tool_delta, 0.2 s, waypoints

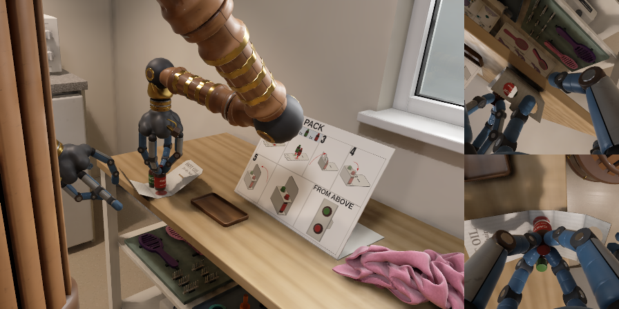R -184 514 1158, 0 100 0, -97 0 24, 14, tips 0 -14 179, 18 0 179, 0 20 179, -16 0 179. L -331 562 1098, 60 71 37, -60 71 -37, 35, tips 0 28 179, 146 0 157, 0 -27 179, -146 0 157. Base. Camera 603, 2 37 93, 100 -6 0

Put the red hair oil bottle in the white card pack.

R500498503500500500486t500508496i489500494m500486493r512501493 L500500500500500500501t500500500i500500500m500500500r500500500 B500500500
